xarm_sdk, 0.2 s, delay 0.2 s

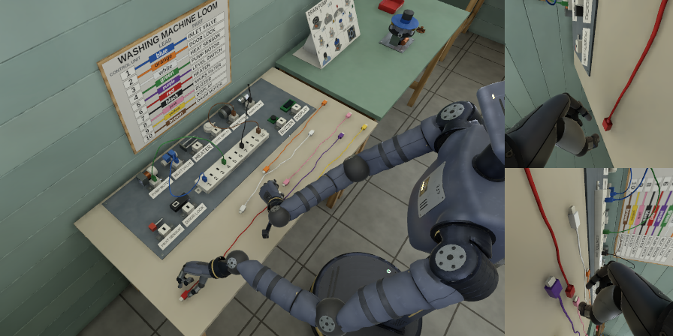R 544 -95 48, -27 -74 -62, 94 -35 0, 16, tips 15 25 124, 16 68 126, 7 44 74, -10 40 66, -21 39 60. L 717 364 48, 27 71 -65, -94 35 0, 16, tips 15 -25 124, 15 -69 125, 6 -43 74, -10 -40 66, -22 -39 59. Base. Camera 430 617 1194, 17 -56 -81, -94 -33 3
right.set_servo_cartesian([544.2, -95.5, 47.6, -180.0, 51.9, 69.8])
right.set_gripper_position(139)
right.move_thumb(14.7, 25.3, 123.9)
right.move_index(15.5, 68.2, 125.6)
right.move_middle(6.5, 43.8, 73.6)
right.move_ring(-10.1, 40.2, 66.0)
right.move_little(-21.0, 39.2, 59.7)
left.set_servo_cartesian([716.6, 364.4, 47.6, -179.7, 49.5, -110.1])
left.set_gripper_position(137)
left.move_thumb(15.3, -25.4, 124.1)
left.move_index(15.3, -68.7, 125.4)
left.move_middle(6.5, -43.2, 74.2)
left.move_ring(-9.8, -40.3, 66.3)
left.move_little(-21.7, -39.3, 59.2)
base.move(0.0, 0.0, 0.0)

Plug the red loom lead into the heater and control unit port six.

right.set_servo_cartesian([543.9, -95.7, 41.8, -180.0, 51.9, 69.8])
right.set_gripper_position(140)
right.move_thumb(14.9, 25.6, 123.9)
right.move_index(15.4, 67.9, 125.6)
right.move_middle(6.5, 43.9, 73.4)
right.move_ring(-10.1, 40.3, 65.7)
right.move_little(-21.5, 39.4, 59.1)
left.set_servo_cartesian([716.6, 363.6, 42.8, -179.8, 49.8, -110.5])
left.set_gripper_position(141)
left.move_thumb(15.8, -25.4, 124.1)
left.move_index(15.8, -68.9, 125.3)
left.move_middle(6.4, -43.1, 74.3)
left.move_ring(-9.9, -40.3, 66.4)
left.move_little(-21.6, -39.3, 59.2)
